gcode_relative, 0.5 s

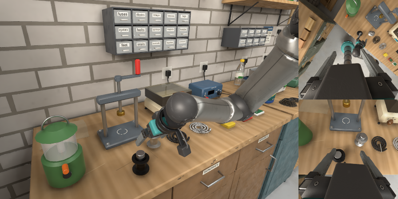R 375 -207 121, 42 -48 -77, -75 -66 0, 80. L 398 -43 524, 0 0 -100, 0 -100 0, 80. Camera 265 253 461, 23 -89 -39, -97 -24 0

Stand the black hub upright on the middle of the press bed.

T1 G91 G1 X3.5 Y44.7 Z-18.0 A-0.2 B0.0 C3.1 S80.0
T2 G91 G1 X0.0 Y0.1 Z0.0
